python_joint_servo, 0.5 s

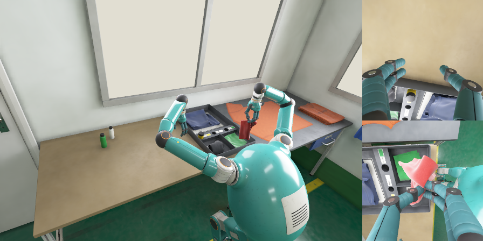R joints 144 83 -59 120 134 -112 -98, 340 -201 1045, -1 0 -100, -100 0 1, 0, tips 0 -5 143, 12 6 144, -12 7 145. L joints 126 73 -65 94 -75 106 63, 538 230 949, 1 0 -100, 98 18 1, 70, tips 0 44 146, 12 -43 146, -12 -43 147. Torso joints 303. Base. Camera -349 788 1727, 70 -45 -55, -49 -87 8
right.servo_j([2.519, 1.451, -1.031, 2.100, 2.341, -1.950, -1.715])
right.gripper.move(0.000)
right.move_thumb(0.000, -0.005, 0.143)
right.move_index(0.012, 0.006, 0.144)
right.move_middle(-0.012, 0.007, 0.145)
left.servo_j([2.200, 1.281, -1.143, 1.637, -1.317, 1.857, 1.094])
left.gripper.move(0.070)
left.move_thumb(0.000, 0.044, 0.146)
left.move_index(0.012, -0.043, 0.146)
left.move_middle(-0.012, -0.043, 0.147)
torso.move(0.303)
base.move(0.000, 0.000, 0.000)

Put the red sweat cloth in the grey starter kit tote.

right.servo_j([2.521, 1.448, -1.032, 2.100, 2.342, -1.950, -1.712])
right.move_thumb(0.000, 0.011, 0.133)
right.move_index(0.012, -0.006, 0.138)
right.move_middle(-0.012, -0.007, 0.138)
left.servo_j([2.200, 1.284, -1.142, 1.639, -1.316, 1.856, 1.094])
left.move_index(0.012, -0.044, 0.146)
left.move_middle(-0.012, -0.044, 0.147)
base.move(-0.001, -0.017, 0.000)
